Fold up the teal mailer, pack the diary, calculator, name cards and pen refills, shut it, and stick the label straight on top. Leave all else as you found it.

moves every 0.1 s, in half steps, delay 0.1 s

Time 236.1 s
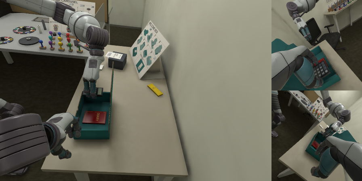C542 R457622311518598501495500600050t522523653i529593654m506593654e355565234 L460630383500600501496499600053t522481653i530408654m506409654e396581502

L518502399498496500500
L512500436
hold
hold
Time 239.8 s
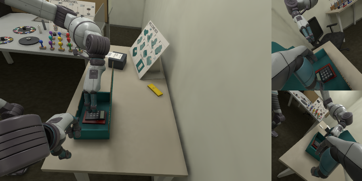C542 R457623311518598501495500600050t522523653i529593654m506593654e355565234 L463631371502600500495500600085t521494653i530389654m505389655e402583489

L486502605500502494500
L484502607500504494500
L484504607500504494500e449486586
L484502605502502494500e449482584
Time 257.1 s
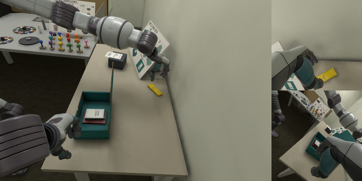C542 R457623311518598501495500600050t522523653i529593654m506593654e355565234 L548632429499600499418499443066t521485653i530399654m506398654e417569455

L502506498
L502534496500498500500
L502566494
L500582494500496500500
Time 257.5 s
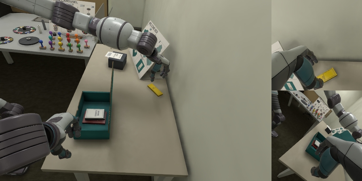C542 R457622311518598501495500600050t522523653i529593654m506593654e355565234 L548634428500600500418500443066t521485653i530399654m506398654e417569453

L500578496m500501500
L500566498
L500554500t500499500i500502500m500502500
L502538498i500501500m501500500
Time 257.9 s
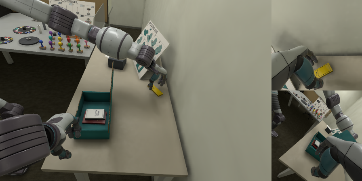C542 R457623311518598501495500600050t522523653i529593654m506593654e355565234 L548650428500600500419499441066t521485653i530399654m506399654e417572443

L502528500t500496500i500503500m500501500
L500514500t500499500i500501500m500501500
Lt500496500i500504500m500504500
Lt500496500i500505500m500505500
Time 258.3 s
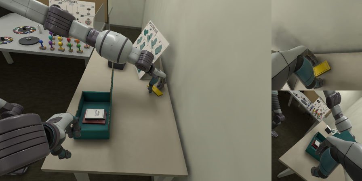C542 R457622311518598501495500600050t522523653i529593654m506593654e355565234 L548655427500600500419500441062t521483653i530401654m506400654e417571436

Lt500496500i500505500
Lt500495500i500505500m500505500
Lm500505500
Li500505500
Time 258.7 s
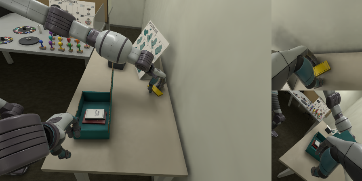C542 R457622311518598501495500600050t522523653i529593654m506593654e355565234 L548655427500600499419500441055t521481653i530406654m506407654e417571436

Lt500495500i500504500m500504500
Lt500495500i500505500m500504500
Lt500495500i500505500m500504500
Lt500494500i500505500m500504500
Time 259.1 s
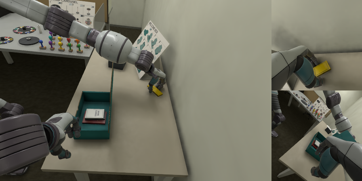C542 R457622311518598501495500600050t522523653i529593654m506593654e355565234 L548655427500600499419500441048t521480653i530410655m506412654e417571436

Lt500494500i500505500m500504500
Lt500494500i500505500m500504500
L500510502t500493500i500505500m500504500
Lt500493499i500505500m500505500
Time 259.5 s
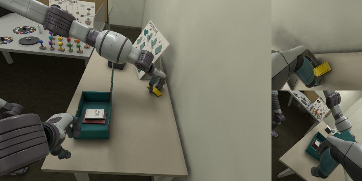C542 R457622311518598501495500600050t522523653i529593654m506593654e355565234 L548655427500600499419500441041t521477654i530416655m506417654e417571436

Lt500492499i500505500m500505500
Lt500497500i500506500m500499500
Lt501493499i500503499m500501499
Lt501487498i500505498m500503499
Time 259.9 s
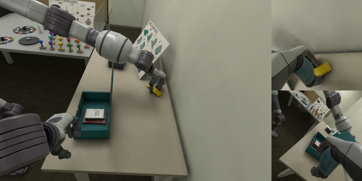C542 R457622311518598501495500600050t522523653i529593654m506593654e355565234 L548655428501600499419500441037t521476654i530419655m506418655e417571436

Lt501482496i500508497m500505498
Lt501483497
L500510502t501483497i500509498m500506498
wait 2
L500480502502502500500
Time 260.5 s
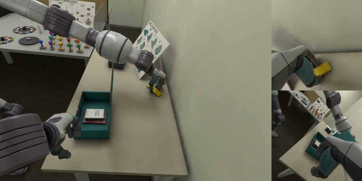C542 R457622311518598501495500600050t522523653i529593654m506593654e355565234 L548655427500600499419500441035t521475653i530420654m506419654e417571436

L500450502502506500500
L502424504500508500500e503498582
L498416502500510500500
L488420502500514502500
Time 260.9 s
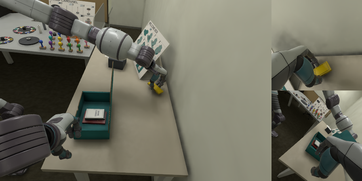C542 R457622311518598501495500600050t522523653i529593654m506593654e355565234 L548647428500600500417500444035t521474653i530419655m506419654e416573447

L474430503500518502500
L452454510498526502500
L427476515498534502500
L407492522498540502500e445538644
